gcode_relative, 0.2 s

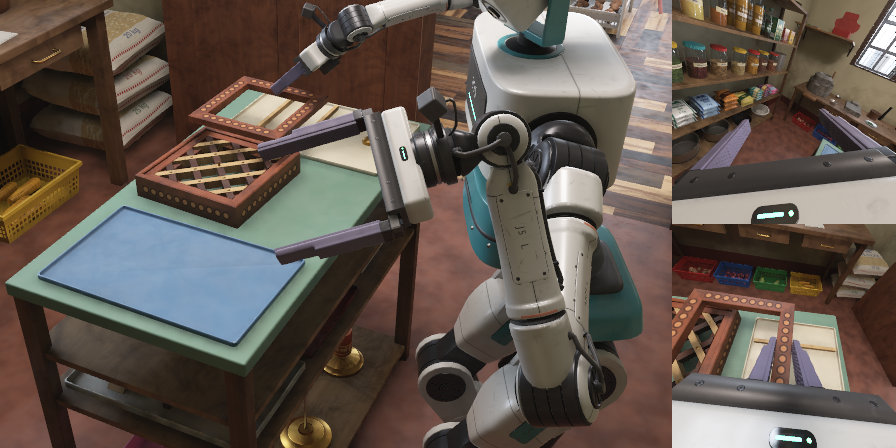R 501 -549 125, 63 -31 -71, -44 -90 1, 29. L 425 424 440, 95 8 -29, 21 -88 44, 128. Base. Camera 349 1237 967, 1 -82 -57, -100 -2 1

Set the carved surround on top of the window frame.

T1 G91 G1 X19.2 Y39.1 Z0.5 A0.0 B0.0 C0.0 S19.4
